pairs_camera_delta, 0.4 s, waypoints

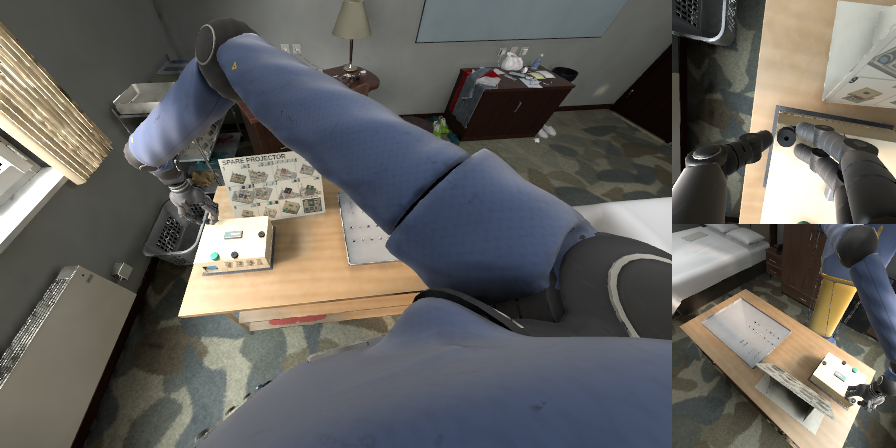R -536 -19 919, 1 60 80, 98 -18 12, 28, tips 0 -26 176, 15 25 178, -15 24 178. Base. Head -26 53. Camera 1649, 0 -60 -80

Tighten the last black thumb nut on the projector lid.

position x=+1 y=+2 z=-1 rotation rx=+0.1 ry=-31.0 rz=-40.9 thumb thumb_x=+0 thumb_y=+0 thumb_z=+0 index index_x=+0 index_y=-1 index_z=+0 middle middle_x=+0 middle_y=+0 middle_z=+0
